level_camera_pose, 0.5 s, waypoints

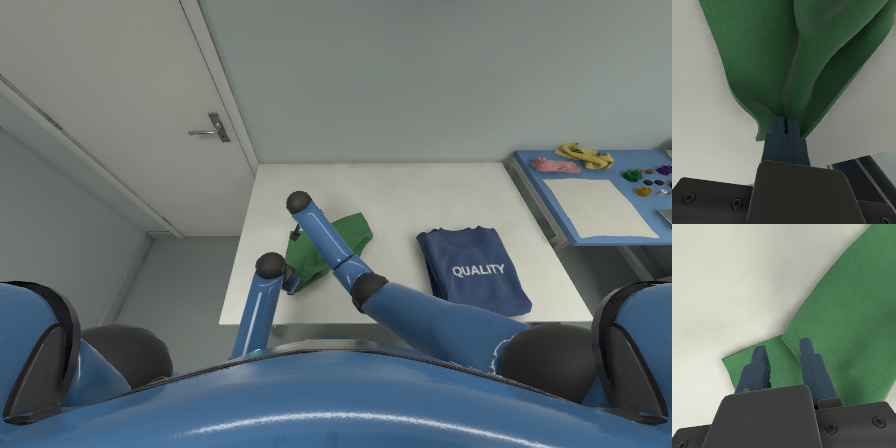R -89 727 477, 8 94 33, 97 0 -23, 32. L -160 770 234, 3 100 6, 89 0 -47, 2. Base. Head 0 57. Camera 1632, 0 84 54, 100 0 0
R478682369508594533597500477032 L460692308503600506589500453002 B500500500 E500500

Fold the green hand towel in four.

R469684367504594534599500489032 L460692303503600506591500458000 E501500
